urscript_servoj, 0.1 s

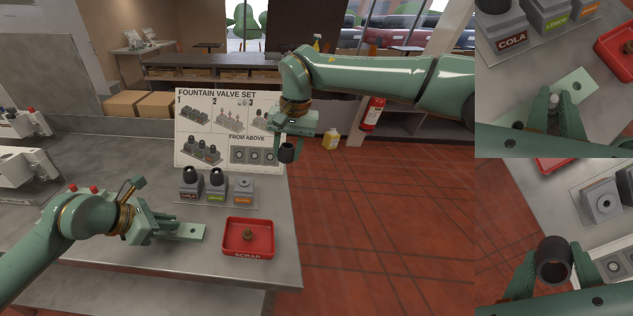R joints 117 30 -107 78 -106 106 -142, 560 -195 185, 0 -1 -100, 45 89 -1, 42. L joints 36 41 -36 117 -139 79 -33, 483 117 48, 35 -61 -70, -86 -52 2, 14. Torso joints 334. Base. Head -7 36. Camera 154 -11 485, 80 -10 -59, -13 -99 0
servoj([2.0360, 0.5286, -1.8723, 1.3596, -1.8517, 1.8422, -2.4831]) # right
rq_move(157) # right
servoj([0.6335, 0.7129, -0.6240, 2.0398, -2.4339, 1.3723, -0.5828]) # left
rq_move(223) # left
set_torso([0.334])
set_base([0.000, 0.000, 0.0000])
set_head([-0.1279, 0.6352])

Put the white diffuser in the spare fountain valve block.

rq_move(180) # right
rq_move(254) # left
set_base([0.000, 0.000, 0.0001])
